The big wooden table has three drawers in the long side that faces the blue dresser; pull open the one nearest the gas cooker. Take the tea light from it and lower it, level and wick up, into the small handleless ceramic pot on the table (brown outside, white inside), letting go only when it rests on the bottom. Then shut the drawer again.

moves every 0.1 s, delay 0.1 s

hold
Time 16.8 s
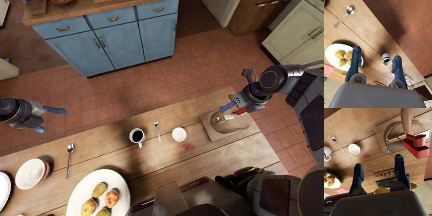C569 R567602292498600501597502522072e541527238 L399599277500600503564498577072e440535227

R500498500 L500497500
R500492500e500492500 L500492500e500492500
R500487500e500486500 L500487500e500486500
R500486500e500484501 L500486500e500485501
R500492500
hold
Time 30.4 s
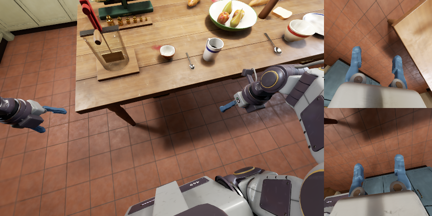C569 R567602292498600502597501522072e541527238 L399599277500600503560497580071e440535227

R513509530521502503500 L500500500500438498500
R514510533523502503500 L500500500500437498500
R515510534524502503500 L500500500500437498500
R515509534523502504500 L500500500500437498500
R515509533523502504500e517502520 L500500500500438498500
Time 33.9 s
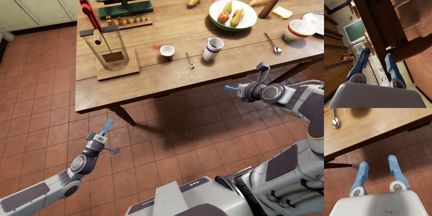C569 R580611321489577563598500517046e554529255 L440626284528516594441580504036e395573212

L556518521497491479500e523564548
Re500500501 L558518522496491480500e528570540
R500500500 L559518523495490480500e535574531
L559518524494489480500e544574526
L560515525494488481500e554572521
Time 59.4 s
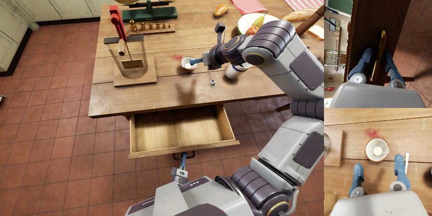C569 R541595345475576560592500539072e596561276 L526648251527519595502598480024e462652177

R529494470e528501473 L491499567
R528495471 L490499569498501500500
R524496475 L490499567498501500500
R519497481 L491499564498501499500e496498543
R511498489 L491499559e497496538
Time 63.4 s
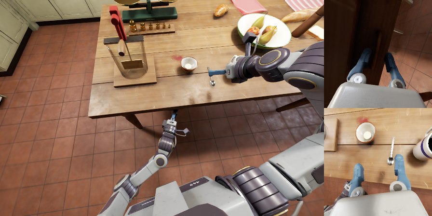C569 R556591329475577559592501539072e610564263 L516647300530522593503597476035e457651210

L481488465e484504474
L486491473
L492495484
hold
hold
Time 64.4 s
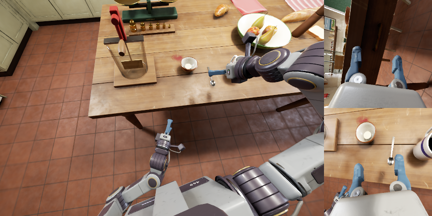C569 R556592329475577559592501539072e610564263 L509642285530522593503597476072e450653199

L499500499
hold
hold
hold
hold
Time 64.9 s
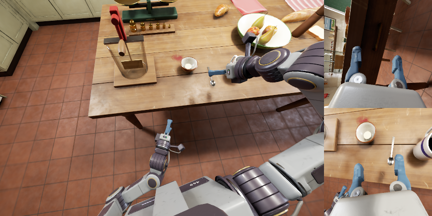C569 R556592329475577559592501539072e610564263 L509642284530522593503597476072e450653199

hold
hold
hold
hold
hold
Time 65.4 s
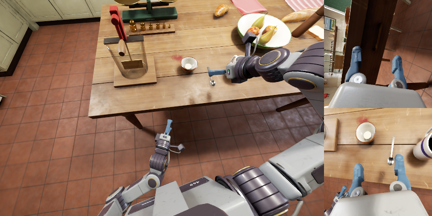C569 R556592329475577559592501539072e610564263 L509642284530522593503597476072e450653199

hold
hold
hold
hold
hold
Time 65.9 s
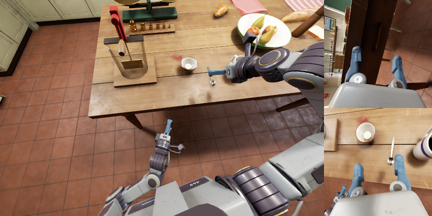C569 R556592329475577559592501539072e610564263 L509642284530522593503597476072e450653199

hold
hold
hold
hold
hold
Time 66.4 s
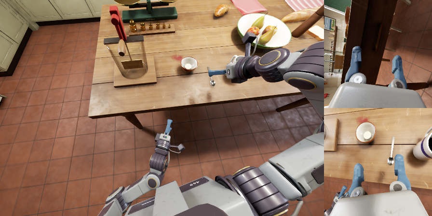C569 R556592329475577559592501539072e610564263 L509642284530522593503597476072e450653199

done
